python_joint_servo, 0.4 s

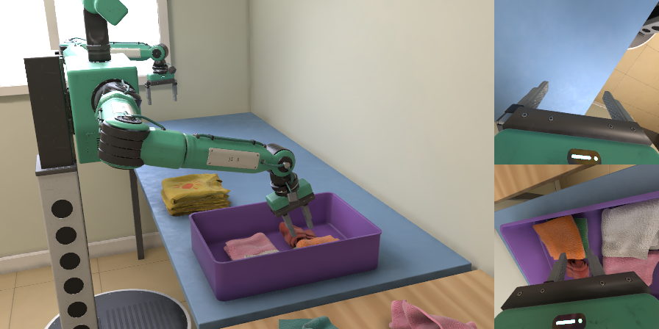R joints 65 98 -79 104 87 -56 98, 469 -630 121, 33 0 -94, -94 2 -33, 40. L joints 65 107 -61 129 98 -89 -53, 329 508 234, 0 0 -100, -97 -24 0, 110. Torso joints 634. Base. Camera -57 -1732 740, 31 89 -34, 94 -33 -2
right.servo_j([1.135, 1.705, -1.387, 1.807, 1.526, -0.980, 1.711])
right.gripper.move(0.040)
left.servo_j([1.133, 1.876, -1.071, 2.255, 1.719, -1.554, -0.921])
left.gripper.move(0.110)
torso.move(0.634)
base.move(0.000, 0.000, 0.000)

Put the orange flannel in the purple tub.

right.servo_j([1.136, 1.693, -1.382, 1.795, 1.527, -0.995, 1.728])
